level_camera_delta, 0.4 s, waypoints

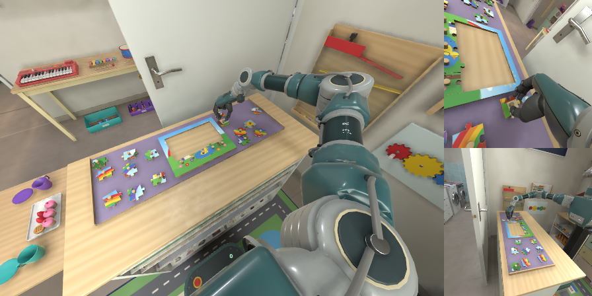R 6 485 580, 0 100 -2, -97 1 24, 20, tips 15 29 125, 24 65 126, 7 64 125, -10 40 66, -22 39 59. Base. Camera 539, 0 78 62, 100 0 0

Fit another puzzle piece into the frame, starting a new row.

R501517503501500500499t500502500i500498500m500498500r500500500l500500500 B500500500
